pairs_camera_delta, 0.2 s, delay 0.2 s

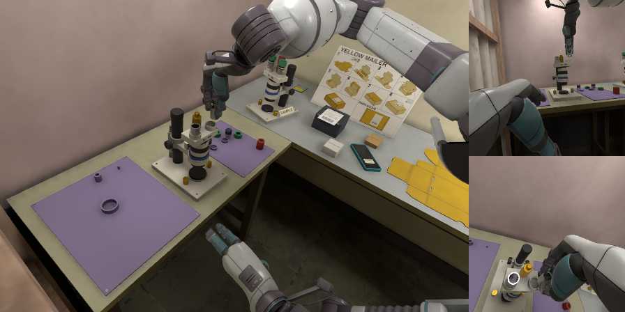R -52 -134 720, -13 75 65, -45 -63 63, 16, tips 21 38 153, 34 74 155, 9 75 154. L 9 236 660, -15 10 98, 71 70 4, 119, tips 21 14 152, 30 -130 154, 6 -130 154. Base. Camera 636, 13 -75 -65

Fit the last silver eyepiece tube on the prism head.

R: position x=-9 y=+12 z=-1 rotation rx=+0.1 ry=-0.1 rz=+0.0 grip=-15 thumb thumb_x=+2 thumb_y=+12 thumb_z=-3 index index_x=-1 index_y=-8 index_z=-2 middle middle_x=+0 middle_y=-5 middle_z=-2 | L: position x=+0 y=+0 z=+0 rotation rx=+0.0 ry=+0.0 rz=+0.1 thumb thumb_x=+0 thumb_y=+0 thumb_z=+0 index index_x=+0 index_y=+0 index_z=+0 middle middle_x=+0 middle_y=+0 middle_z=+0 | base forward=+0 left=+0 turn_left=+0.0
